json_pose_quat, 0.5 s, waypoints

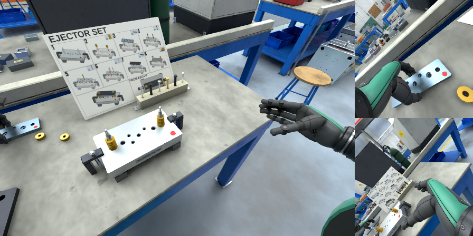R 355 -330 190, 43 88 -19, 88 -45 -13, 96, tips 15 -12 123, 21 106 124, 4 106 125, -13 107 122, -28 104 102. L 618 443 15, -1 0 -100, -94 -34 1, 52, tips 13 -13 124, 23 -80 125, 6 -80 125, -10 -41 58, -21 -41 53. Base. Head -15 39. Camera 144 -21 478, 65 -20 -73, -26 -97 4
{"right": {"position": [0.355, -0.330, 0.190], "rotation": [0.373, -0.680, -0.366, -0.514], "gripper": 0.096, "thumb": [0.015, -0.012, 0.123], "index": [0.021, 0.106, 0.124], "middle": [0.004, 0.106, 0.125], "ring": [-0.013, 0.107, 0.122], "little": [-0.028, 0.104, 0.102]}, "left": {"position": [0.618, 0.443, 0.015], "rotation": [0.002, 0.819, -0.574, -0.004], "gripper": 0.052, "thumb": [0.013, -0.013, 0.124], "index": [0.023, -0.080, 0.125], "middle": [0.006, -0.080, 0.125], "ring": [-0.010, -0.041, 0.058], "little": [-0.021, -0.041, 0.053]}, "base": [0.000, 0.000, 0.000], "head": [-0.261, 0.682]}

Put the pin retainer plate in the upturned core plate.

{"right": {"position": [0.355, -0.331, 0.190]}, "left": {"position": [0.629, 0.412, 0.014], "rotation": [0.001, 0.818, -0.575, -0.001], "gripper": 0.037, "thumb": [0.018, -0.051, 0.114], "index": [0.022, -0.058, 0.121], "middle": [0.005, -0.062, 0.120], "ring": [-0.011, -0.044, 0.055], "little": [-0.021, -0.042, 0.051]}, "head": [-0.261, 0.680]}
